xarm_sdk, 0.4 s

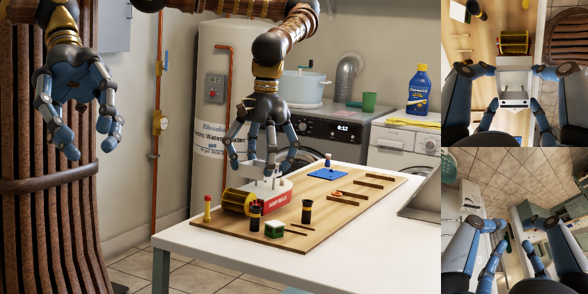R 566 -543 278, 63 -39 -67, 74 3 68, 56, tips 0 -38 179, 38 0 179, 0 38 179, -38 0 179. L 558 88 117, 1 -4 -100, -73 -68 2, 100, tips 0 60 178, 60 -3 178, 3 -59 178, -59 2 178. Base. Camera 1259 -1305 498, -49 84 -22, 86 52 6
right.set_servo_cartesian([565.6, -543.3, 278.5, 134.7, 18.1, 75.1])
right.set_gripper_position(246)
right.move_thumb(0.0, -38.3, 179.2)
right.move_index(37.8, -0.1, 178.8)
right.move_middle(0.3, 37.8, 178.6)
right.move_ring(-37.7, -0.2, 179.1)
left.set_servo_cartesian([558.2, 87.6, 116.6, 178.9, -2.4, -46.9])
left.set_gripper_position(433)
left.move_thumb(0.0, 60.1, 178.2)
left.move_index(60.4, -3.3, 178.3)
left.move_middle(3.3, -59.2, 177.8)
left.move_ring(-59.3, 2.4, 178.0)
base.move(0.0, 0.0, 0.0)

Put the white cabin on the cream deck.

right.set_servo_cartesian([565.8, -543.4, 278.3, 134.7, 18.0, 75.1])
right.set_gripper_position(245)
right.move_thumb(0.0, -38.2, 179.2)
right.move_index(37.8, 0.0, 178.7)
right.move_middle(0.3, 37.9, 178.6)
right.move_ring(-37.5, -0.2, 179.1)
left.set_servo_cartesian([557.9, 87.7, 110.9, 178.8, -2.4, -46.9])
left.set_gripper_position(368)
left.move_thumb(0.0, 50.5, 176.1)
left.move_index(44.3, 9.4, 174.3)
left.move_middle(-8.6, -46.0, 174.9)
left.move_ring(-46.1, -10.2, 175.1)
base.move(0.0, -0.1, 0.0)
